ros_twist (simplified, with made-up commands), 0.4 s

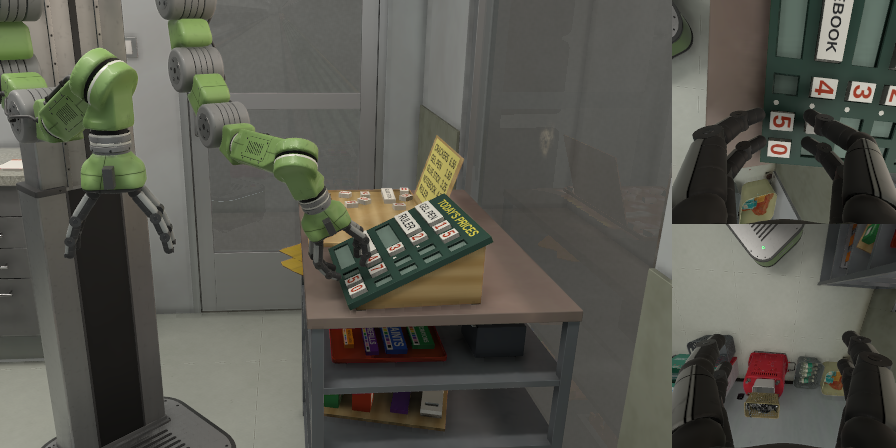R 494 -231 210, 0 0 -100, 61 80 0, 126, tips 18 -74 147, 18 74 147, -18 74 147, -18 -74 147. L 578 208 73, 12 43 -89, 50 75 43, 42, tips 18 29 147, 18 -29 147, -18 -29 147, -18 29 147. Base. Camera 1389 -689 565, -65 69 -32, 73 69 1

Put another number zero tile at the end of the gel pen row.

right_twist: {linear: {x: 0.000, y: 0.001, z: 0.000}, angular: {x: 0.00, y: 0.00, z: 0.00}}
right_gripper: {position: 0.126}
right_thumb: {thumb_x: 0.000, thumb_y: 0.000, thumb_z: 0.000}
right_index: {index_x: 0.000, index_y: 0.000, index_z: 0.000}
right_middle: {middle_x: 0.000, middle_y: 0.000, middle_z: 0.000}
right_ring: {ring_x: 0.000, ring_y: 0.000, ring_z: 0.000}
left_twist: {linear: {x: -0.157, y: 0.146, z: 0.017}, angular: {x: -0.31, y: -0.42, z: 1.06}}
left_gripper: {position: 0.042}
left_thumb: {thumb_x: 0.000, thumb_y: 0.000, thumb_z: 0.000}
left_index: {index_x: 0.000, index_y: 0.000, index_z: 0.000}
left_middle: {middle_x: 0.000, middle_y: 0.000, middle_z: 0.000}
left_ring: {ring_x: 0.000, ring_y: 0.000, ring_z: 0.000}
cmd_vel: {linear: {x: 0.000, y: 0.000}, angular: {z: 0.000}}
